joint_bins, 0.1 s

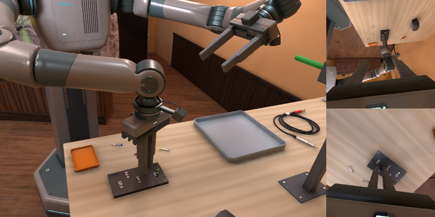R joints 80 15 -89 73 -99 86 -137, 698 -54 36, 0 0 -100, 25 -97 0, 14. L joints 80 39 -59 70 125 -89 115, 691 168 303, -14 -81 -57, 99 -17 0, 90. Torso joints 682. Camera 1105 -337 499, -68 55 -49, 60 80 7

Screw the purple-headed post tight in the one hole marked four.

127 128 130 128 126 130 172 0 128 128 128 128 128 128 128 179 128
